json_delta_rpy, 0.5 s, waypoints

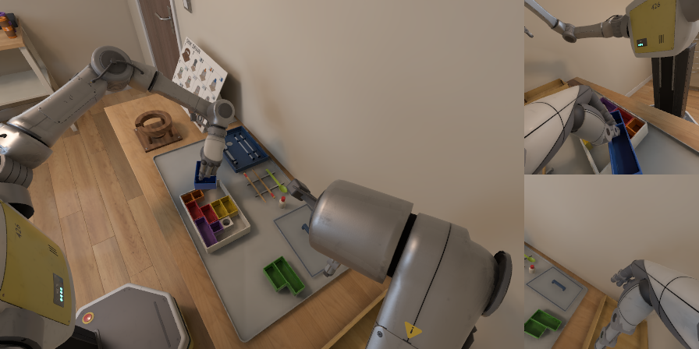R 644 -340 388, 0 0 -100, 100 0 0, 104, tips 9 -10 133, 25 112 135, 7 113 135, -11 113 131. L 551 173 111, -38 -1 -92, 39 91 -17, 0, tips 18 -45 134, 18 -57 136, 7 -47 69, -11 -45 61. Base. Camera 386 -401 802, 39 52 -76, 84 -54 6

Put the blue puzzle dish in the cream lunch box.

{"right": {"position": {"x": -0.3, "y": -0.7, "z": 0.0}, "rotation": {"roll": 0.0, "pitch": -0.1, "yaw": 0.0}}, "left": {"position": {"x": 10.7, "y": -84.3, "z": -6.9}, "rotation": {"roll": -0.6, "pitch": -0.4, "yaw": 50.6}, "thumb": {"thumb_x": 5.2, "thumb_y": -39.7, "thumb_z": -23.8}, "index": {"index_x": 9.0, "index_y": 42.2, "index_z": -27.1}, "middle": {"middle_x": 0.0, "middle_y": -1.0, "middle_z": -2.0}, "ring": {"ring_x": -1.0, "ring_y": -2.0, "ring_z": -1.0}}, "base": {"forward": -0.1, "left": -0.1, "turn_left": 0.0}}
